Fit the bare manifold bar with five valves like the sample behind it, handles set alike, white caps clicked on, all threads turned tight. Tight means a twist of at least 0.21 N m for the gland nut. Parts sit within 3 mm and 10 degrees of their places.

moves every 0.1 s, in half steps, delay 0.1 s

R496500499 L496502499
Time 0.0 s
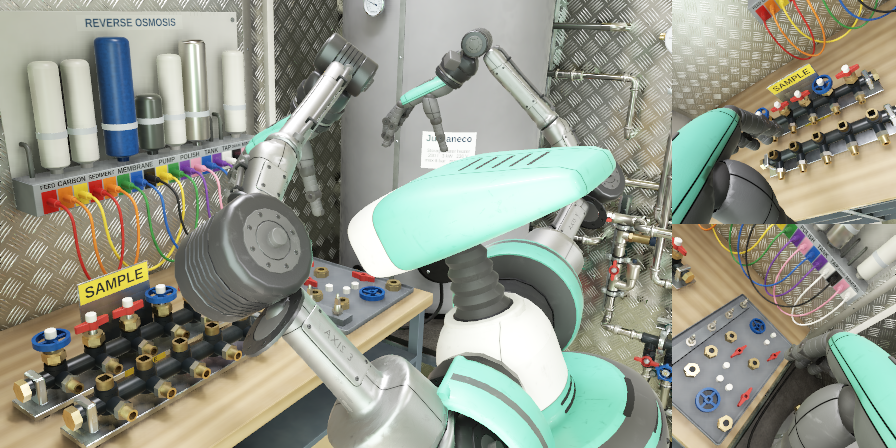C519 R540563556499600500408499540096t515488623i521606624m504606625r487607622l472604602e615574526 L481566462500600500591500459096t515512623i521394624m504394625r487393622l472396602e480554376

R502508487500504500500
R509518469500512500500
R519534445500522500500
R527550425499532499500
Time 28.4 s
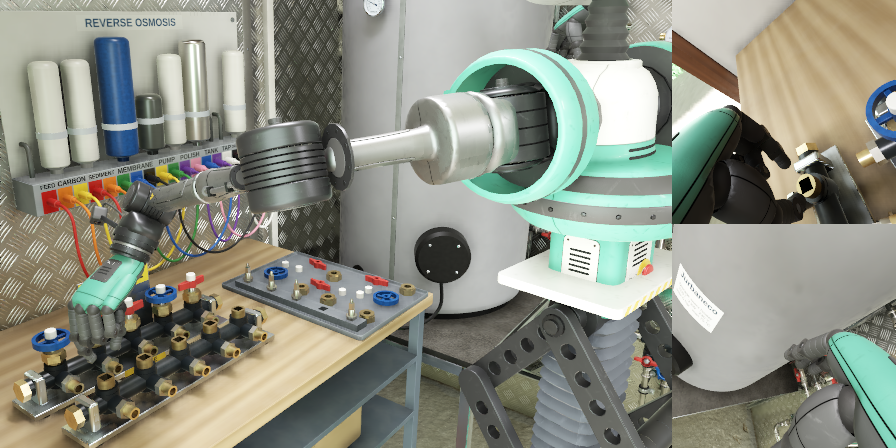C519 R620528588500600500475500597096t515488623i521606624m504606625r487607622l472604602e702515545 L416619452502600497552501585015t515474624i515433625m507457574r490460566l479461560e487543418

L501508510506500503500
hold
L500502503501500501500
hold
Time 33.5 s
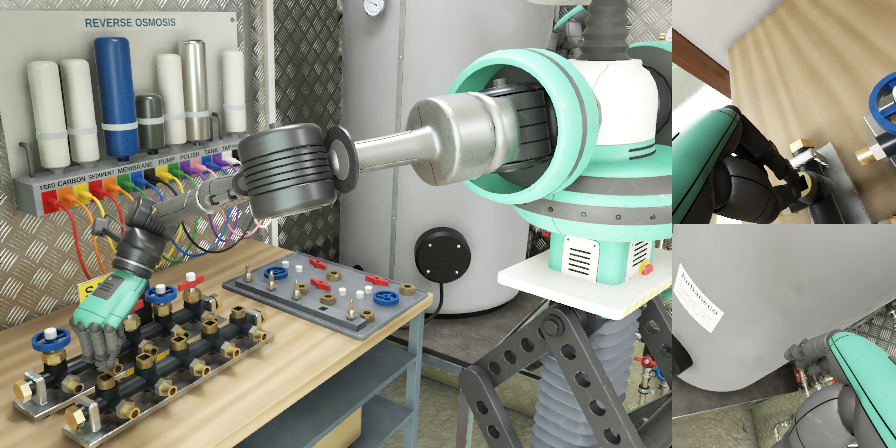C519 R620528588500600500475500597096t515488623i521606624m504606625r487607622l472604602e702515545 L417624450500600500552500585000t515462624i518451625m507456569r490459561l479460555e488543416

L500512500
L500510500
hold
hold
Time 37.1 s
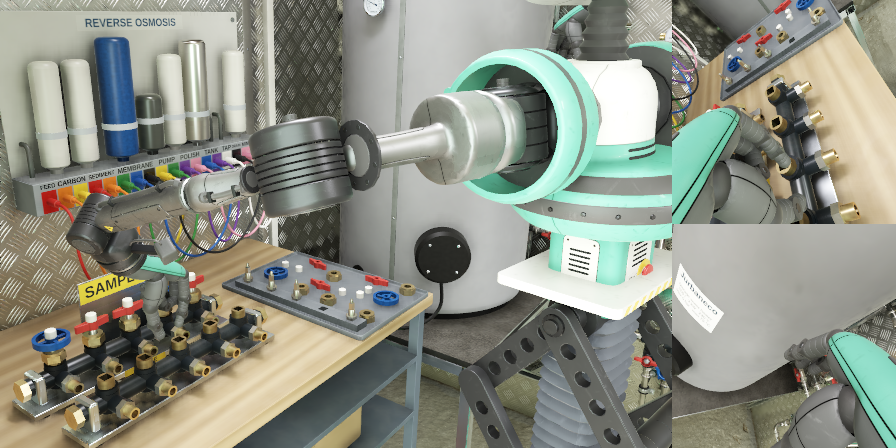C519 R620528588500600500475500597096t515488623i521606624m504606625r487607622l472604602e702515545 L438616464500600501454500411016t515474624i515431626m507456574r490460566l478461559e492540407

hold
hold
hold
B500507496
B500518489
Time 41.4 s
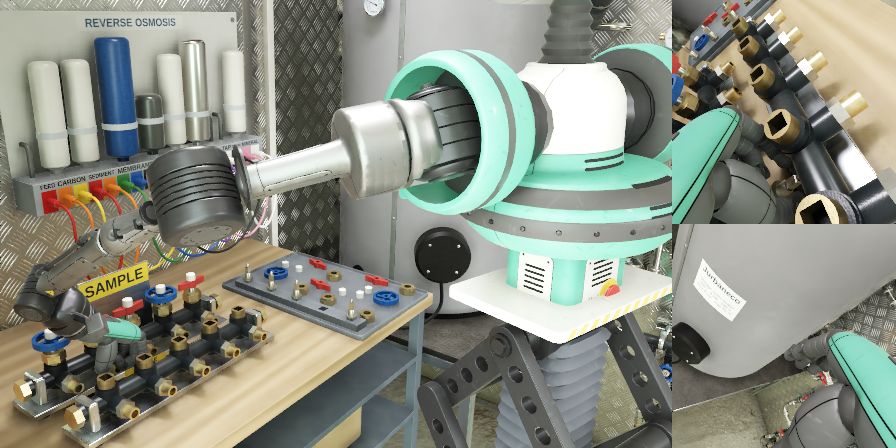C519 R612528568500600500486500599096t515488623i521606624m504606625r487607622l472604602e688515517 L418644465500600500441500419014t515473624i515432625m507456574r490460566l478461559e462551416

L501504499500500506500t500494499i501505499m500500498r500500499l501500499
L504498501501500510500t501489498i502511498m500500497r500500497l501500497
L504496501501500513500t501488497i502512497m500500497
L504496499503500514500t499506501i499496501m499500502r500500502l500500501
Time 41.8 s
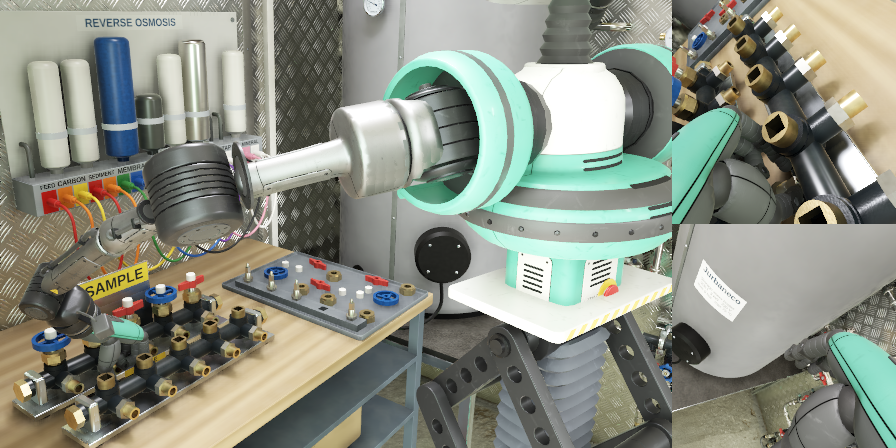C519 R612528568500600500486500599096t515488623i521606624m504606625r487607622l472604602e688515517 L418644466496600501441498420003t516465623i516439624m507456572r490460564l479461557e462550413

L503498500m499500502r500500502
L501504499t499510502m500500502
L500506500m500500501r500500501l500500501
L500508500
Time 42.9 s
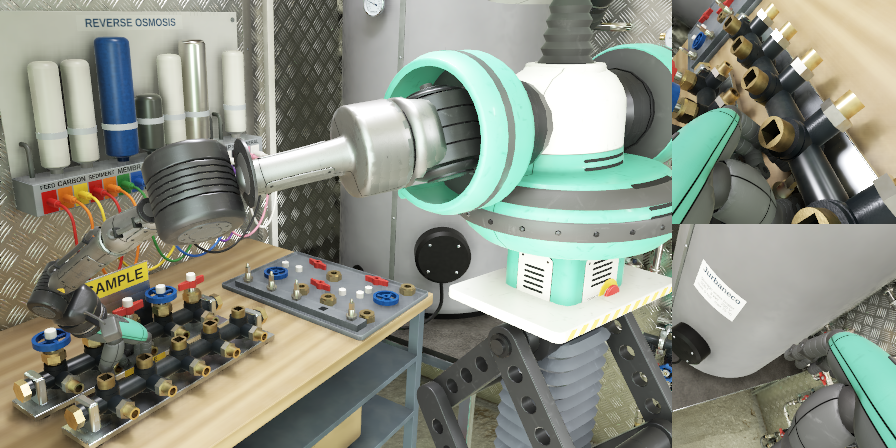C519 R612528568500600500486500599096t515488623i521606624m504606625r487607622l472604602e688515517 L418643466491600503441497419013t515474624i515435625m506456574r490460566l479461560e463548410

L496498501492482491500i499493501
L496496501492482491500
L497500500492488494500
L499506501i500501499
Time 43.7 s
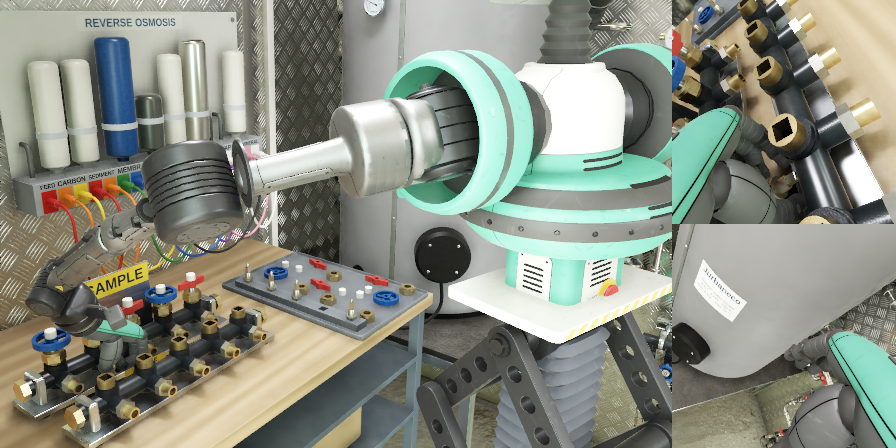C519 R612528568500600500486500599096t515488623i521606624m504606625r487607622l472604602e688515517 L418644466497600494451494413016t515474624i514431625m506456574r490460566l479461560e462549412

Li501503500
hold
L500506497t501498500i501505499
L500508494t500496500i500507499
L501510493i500506500
L501512493t500496500
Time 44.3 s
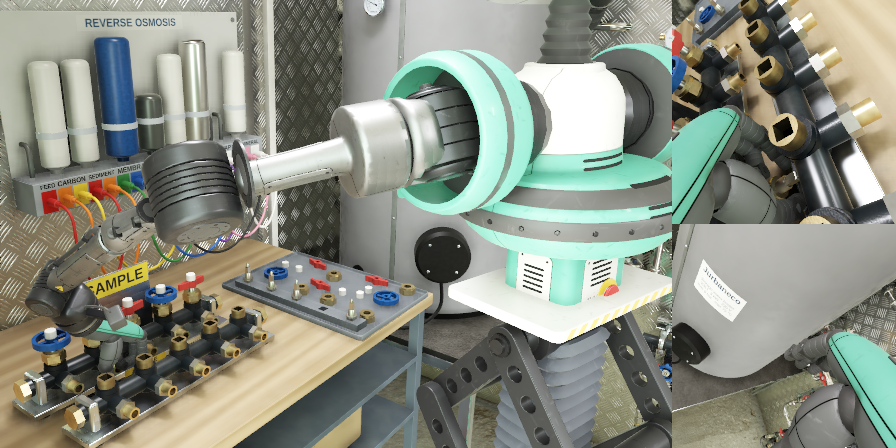C519 R612528568500600500486500599096t515488623i521606624m504606625r487607622l472604602e688515517 L418644466497600495452494413014t515474624i515433625m506456574r490460566l479461560e462549412

Lt500495500i501506500
Li501508500
Lt500494499
Lt500493499i501510499
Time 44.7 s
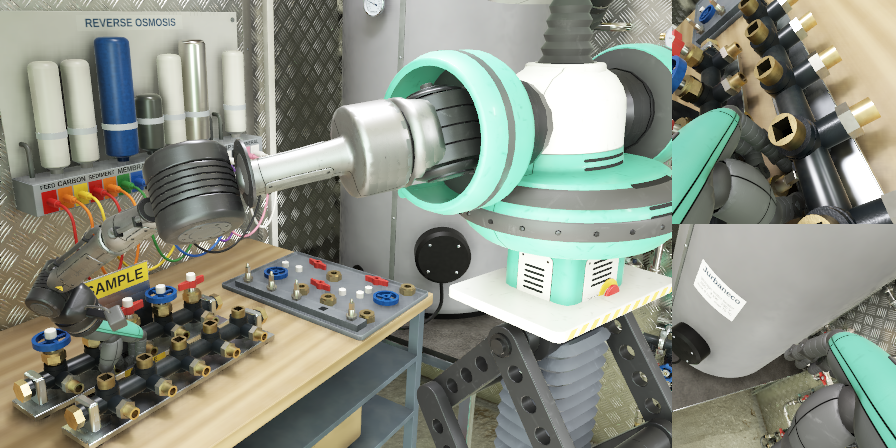C519 R612528568500600500486500599096t515488623i521606624m504606625r487607622l472604602e688515517 L418644466497600495452494412011t515473625i515436627m506456574r490460566l479461560e462549412

Li502511498
Li502511498
Lt500494500
hold
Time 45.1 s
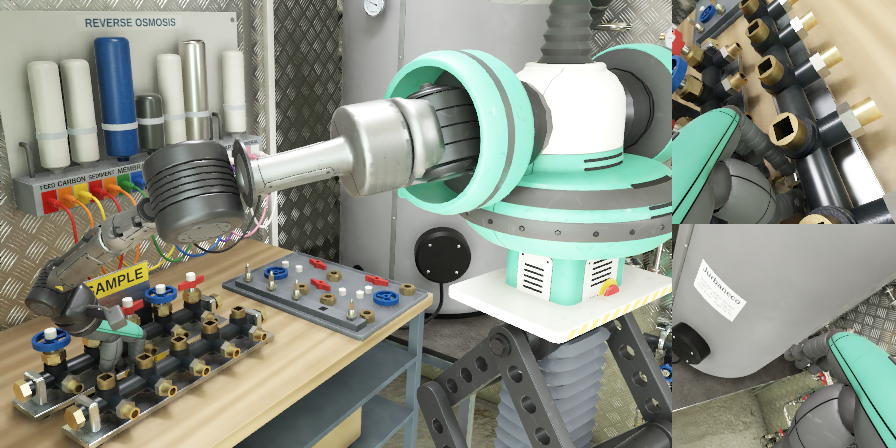C519 R612528568500600500486500599096t515488623i521606624m504606625r487607622l472604602e688515516 L417644466497600495452494412005t515469625i516442627m506456574r490460566l479461560e462549412

Lt500494500
Lt500492499
Lt500492499
Lt499491499
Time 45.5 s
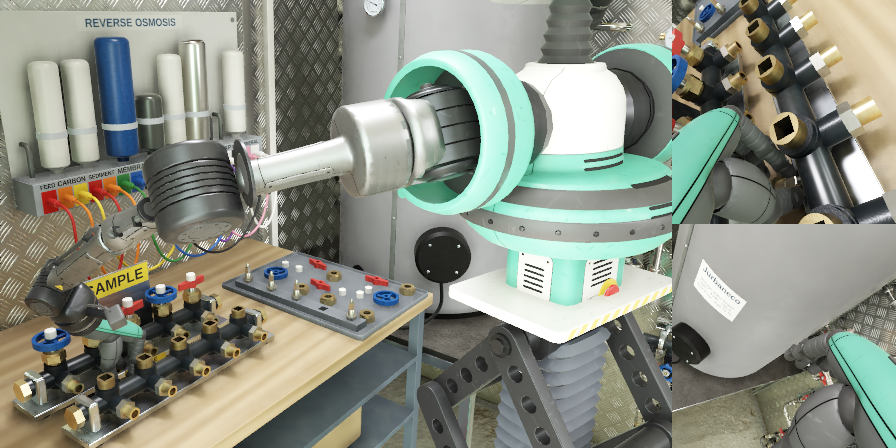C519 R612528568500600500486500599096t515488623i521606624m504606625r487607622l472604602e688515517 L417644466496600494452493412003t516467625i516443627m506456574r490460566l479461560e462548412

Lt499491499
L504512496t499493498i501508498
L503508500t500492497i502509497m500500498r500499498l500500499
L500500503t500492497i502510497m500500497l500499498
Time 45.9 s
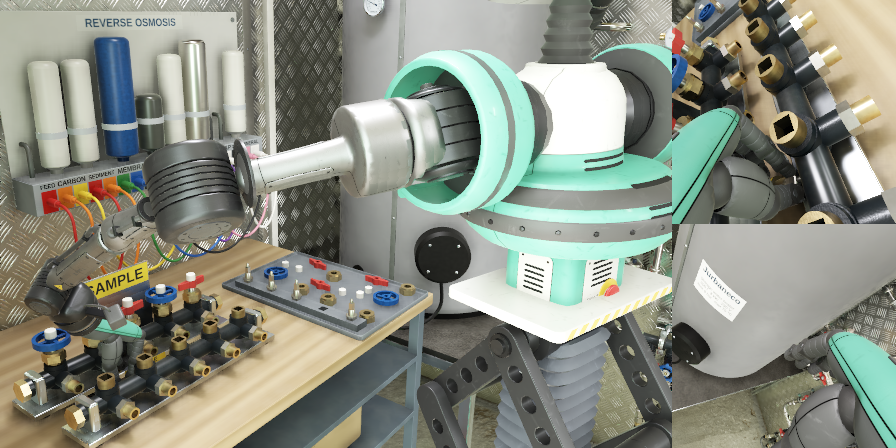C519 R612528568500600500486500599096t515488623i521606624m504606625r487607622l472604602e688515517 L417644465496600494452493412001t516465626i516443627m506456574r490460566l479461560e462548412

L499494501r500500497
L499488501i501508498m500500498l500500498
L499482501
L499478501
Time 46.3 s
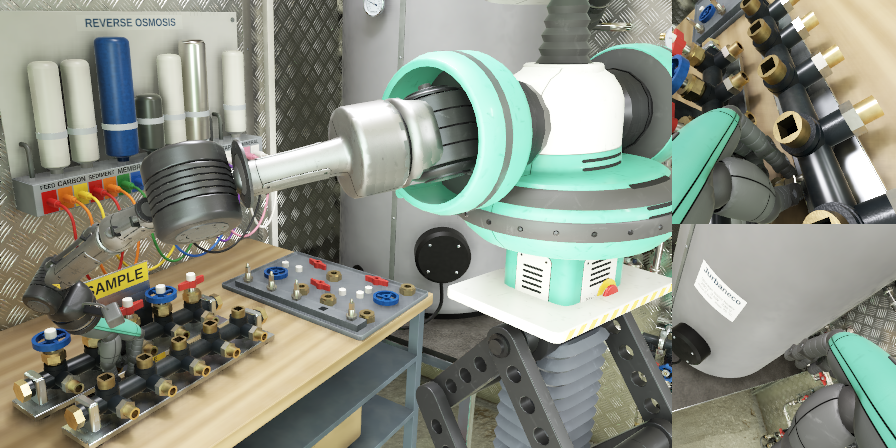C519 R612528568500600500486500599096t515488623i521606624m504606625r487607622l472604602e688515517 L417643466497600494452493413000t515464625i516445627m506456571r491460563l478460557e462548412

L497474500
L499470501
L499468501504500499500
L499468499507500496500
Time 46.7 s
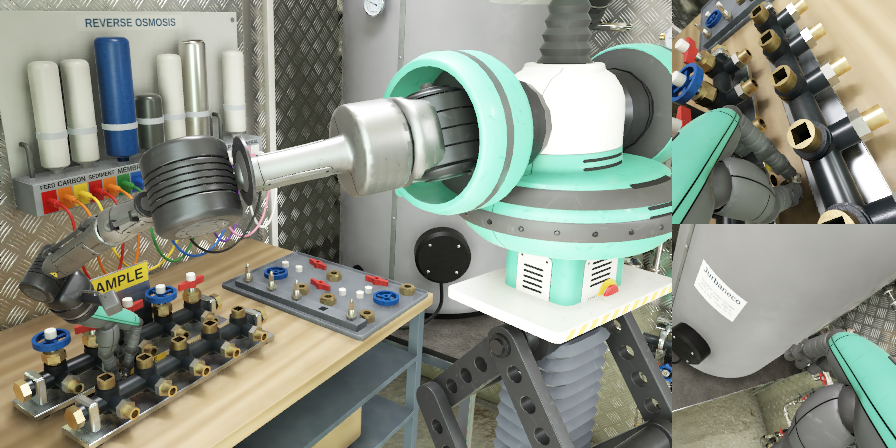C519 R612528568500600500486500599096t515488623i521606624m504606625r487607622l472604602e688515517 L416638466497600494452494413000t515464625i516445627m506456571r491460563l478461557e463546410

L500468500509500494500
L500468500507500496500
L501472499
L500476500
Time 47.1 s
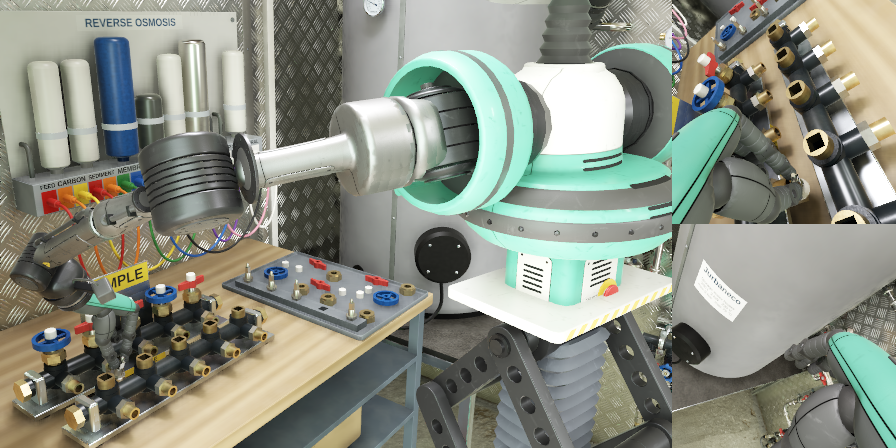C519 R612528568500600500486500599096t515488623i521606624m504606625r487607622l472604602e688515517 L416631466500600499451499413000t515464625i516445626m506456571r491460563l478461557e463545407

L500480500
L500486500
hold
L500498500
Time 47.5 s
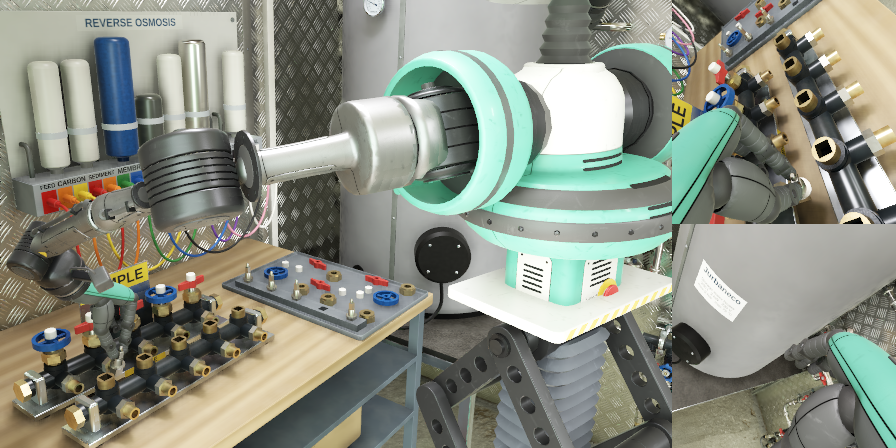C519 R612528568500600500486500599096t515488623i521606624m504606625r487607622l472604602e688515517 L416627466500600500451500413000t515464625i516445626m506456571r491460563l478461557e464543406

hold
hold
L500478500t502490498i502510497m500500499r499499499l501499499
L500456500t502489497i502511496m500500497r499499498l501499498
L501438501r500500497l501499498
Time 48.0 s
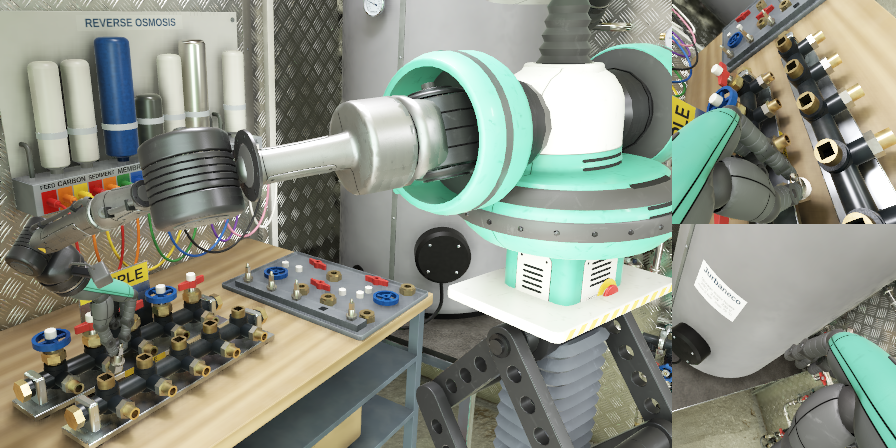C519 R612528568500600500486500599096t515488623i521606624m504606625r487607622l472604602e688515517 L416625466500600500451500413000t515464625i516445626m506456570r490459562l479460556e464543405

L504438501500498500500m500500497r500500497l500500498
L517446517500490500500m500500497l500500498
L531460534500480500500
L546476550500470500500m500499498r500499499l500499499
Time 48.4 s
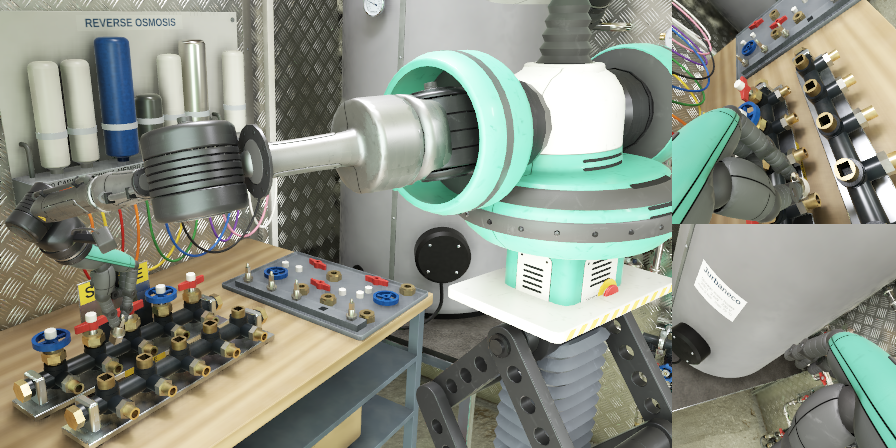C519 R612528568500600500486500599096t515488623i521606624m504606625r487607622l472604602e688515517 L418613468500600500455499410000t515463625i516445626m506456566r490459559l478460553e466540400

L553486557501464499500
L558494561501462499500
L559496563500462500500t502489497r500499499
L559498563500460500500
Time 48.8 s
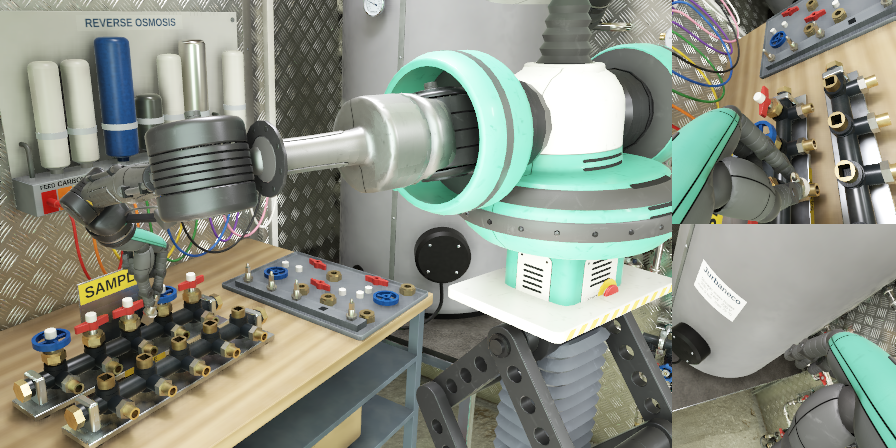C519 R612528568500600500486500599096t515488623i521606624m504606625r487607622l472604602e688515517 L429611480500600500479500402000t515463625i516445626m506455565r490458558l478459553e469537394

L559500563500460500500
L559502563501460499500
L559504563501462499500
L559504563500462500500
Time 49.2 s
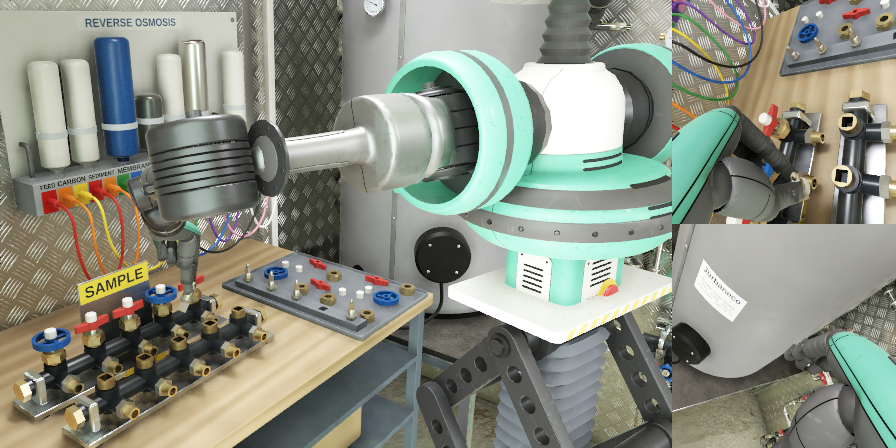C519 R612528568500600500486500599096t515488623i521606624m504606625r487607622l472604602e688515517 L441611493500600500506500400000t516463625i516445626m506455565r490458558l478459553e470537394

L559504563500460500500
L556502563500460500500
L556504563500460500500e474516554
L556508563500460500500e473516563
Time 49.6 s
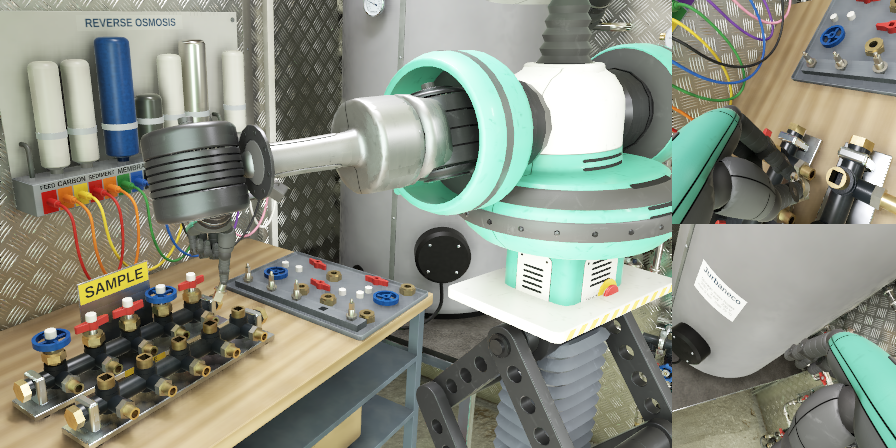C519 R612528568500600500486500599096t515488623i521606624m504606625r487607622l472604602e688515517 L453612505500600500532499405000t516463625i516445626m506455565r490458558l478459553e466540400

L556512563501460501500e474522576
L555522558501462501500e477526582
L552530558501464501500
L550536557500464500500
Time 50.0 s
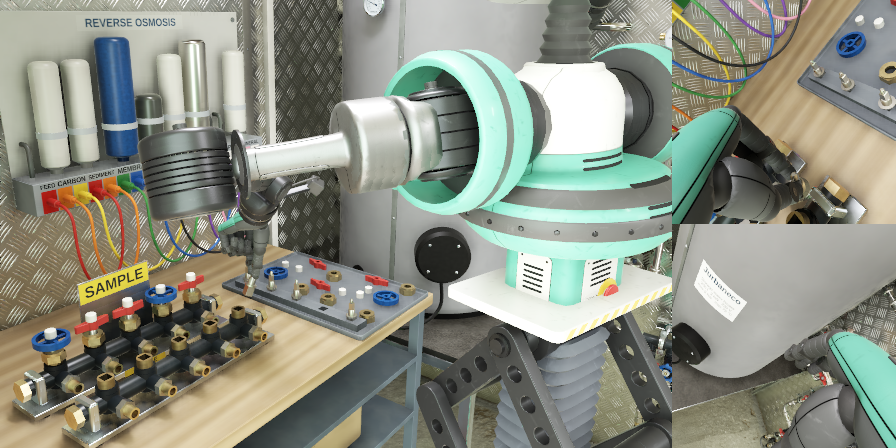C519 R612528568500600500486500599096t515488623i521606624m504606625r487607622l472604602e688515516 L464615518500600500556500417000t516463625i516445626m506455565r490458558l478459553e461544414

L548540551501466499500
L529536533509478494500
L511530511514488489500
L500528500519494485500
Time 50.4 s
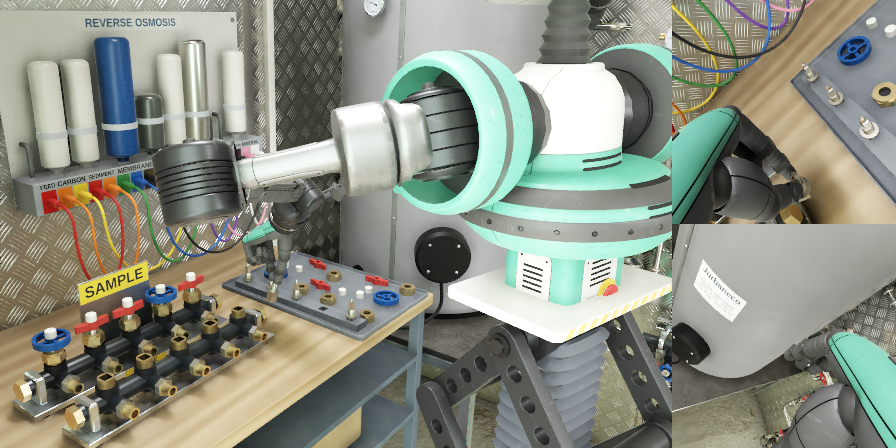C519 R612528568500600500486500599096t515488623i521606624m504606625r487607622l472604602e688515517 L472623527503600503571501429000t516463625i516445626m506455565r490458558l478459553e460551430

L499528499520496483500t501492498i501509498
L499528499520498483500m500501502r500500501l501501501
L500528500520498483500r500501502
L500528500521496485500m500500502l500501502
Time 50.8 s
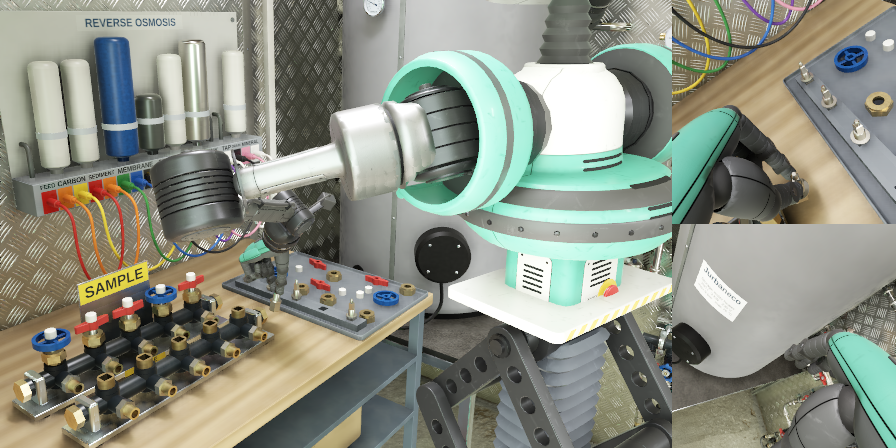C519 R612528568500600500486500599096t515488623i521606624m504606625r487607622l472604602e688515517 L472629527514598517573502431000t516463625i516445627m506456566r490458558l479459553e460553425

L500526500520496486500m500500502l500500501
L500516500513498490500
L500506500
hold
